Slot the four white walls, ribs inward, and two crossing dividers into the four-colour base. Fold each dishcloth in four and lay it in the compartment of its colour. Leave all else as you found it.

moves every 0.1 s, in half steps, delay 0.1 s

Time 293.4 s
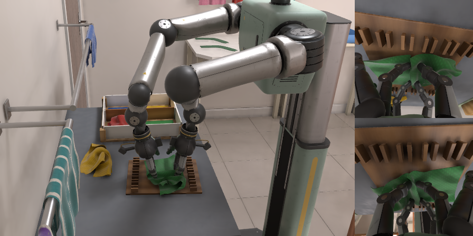C526 R485695533525597503488500599006t500487645i523602629m500511647r477602629e490582588 L503694535476597496513500401012t500516646i523398629m500487647r477397629e507588476

Rt500504499m500494500 Lt500494500m500505500
Rt500505498m500495498 Lt500495500m500505500
Rt500509497i500496503m500490496r500498502 Lt500494500m500505500
R501504504t500512495i500494505m500486493r500494505 Lt500493499m500506499
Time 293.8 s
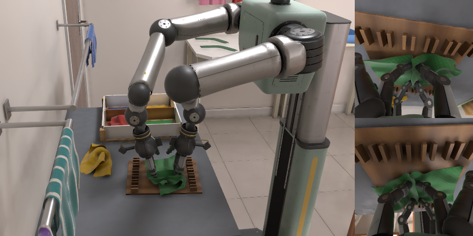C526 R484695533525597504488500599004t500488646i523602629m500509647r477602629e490582588 L503694535476597496513500401004t500512646i523398629m500490647r477397629e507588476

Ri500494505r500492507 L502504501t500496498m500505498
R501504504i500494505r500493506 Lt500492497i500503503m500510496r500503503
Ri500494505r500494505 Lt500489495i500506505m500515493r500506505
Ri500493505r500494504 Li500506505m500515493r500506505
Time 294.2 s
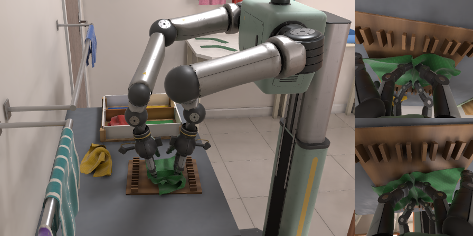C526 R485695533526597503488500599002t500489645i523596635m500508646r477596635e490582588 L503694535476597496513500401002t500511646i523398629m500492647r477398629e507588476

Ri500493504r500495503 Lt500489495i500506505r500506505
R501506504i500493504r500497502 Li500506505r500506505
Ri500493504r500495503 Li500507505r500506505
Ri500493504r500495503 Li500506504r500506504
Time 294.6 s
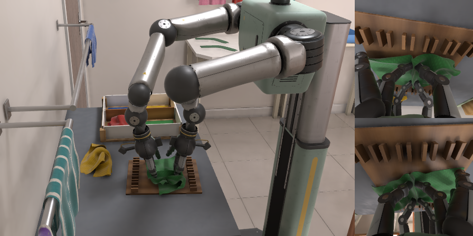C526 R485695533526597503488500599002t500489645i523587640m500508646r477589640e490582588 L503694535476597496513500401000t500511645i523405635m500492647r477405635e507588476

Ri500493504r500496502 Lr500504503
Rr500497501 Li500505503r500503502
Rr500497501 Li500505503r500503502
Ri500496502r500496502 Li500505503r500501501
